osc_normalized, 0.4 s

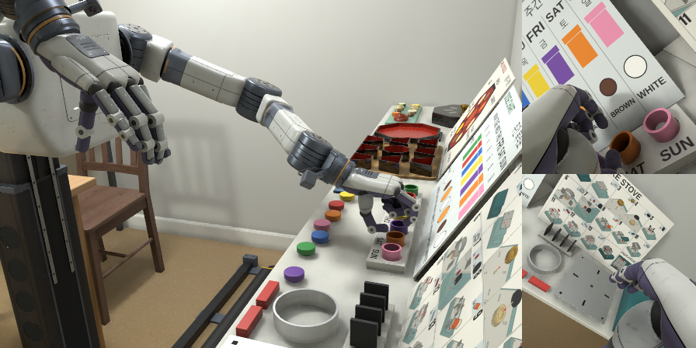R 460 -333 301, 0 0 -100, 100 0 0, 96, tips 15 -12 123, 21 106 124, 4 106 125, -13 107 122, -28 104 102. L 748 66 41, 41 0 -91, -91 0 -41, 16, tips 17 -25 106, 17 -69 108, 6 -43 71, -10 -41 63, -21 -40 57. Base. Camera 848 -796 459, -38 87 -33, 92 38 -5

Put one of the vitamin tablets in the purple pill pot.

[0.000, 0.000, 0.000, 0.000, 0.000, 0.000, -1.00, 0.000, 0.000, 0.000, 0.000, 0.000, 0.000, 0.000, 0.000, 0.000, 0.000, 0.000, 0.000, 0.000, 0.000, 0.000, -0.148, 0.459, 0.007, 0.095, 0.107, 0.026, 0.66, 0.000, 0.000, 0.000, 0.000, 0.000, 0.000, 0.000, 0.000, 0.000, 0.000, 0.003, 0.006, -0.002, 0.000, 0.007, 0.000, 0.000, 0.000]
